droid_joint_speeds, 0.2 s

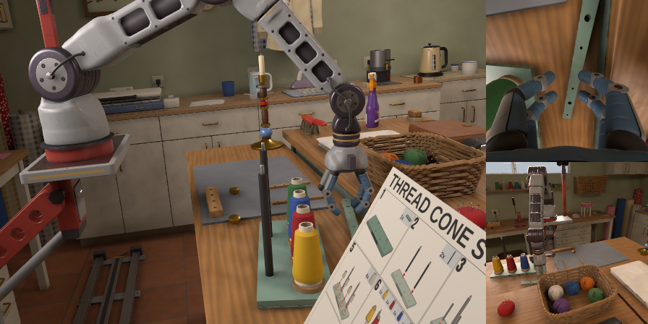R joints 16 61 81 -1 39 -12, 836 -182 53, -2 0 -100, 100 -7 -2, 34, tips 18 -25 146, 18 25 147, -18 25 147, -18 -25 147. Torso joints 523. Base. Camera 500 -1141 458, 10 96 -27, 99 -13 -8

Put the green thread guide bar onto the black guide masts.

[-0.03, -0.03, 0.09, 0.03, -0.13, 0.38, 0.73, 0.000, 0.000, 0.000, 0.000, 0.000, 0.000, 0.000, 0.000, 0.000, 0.000, 0.000, 0.000, 0.000, 0.000, 0.000, 0.00]
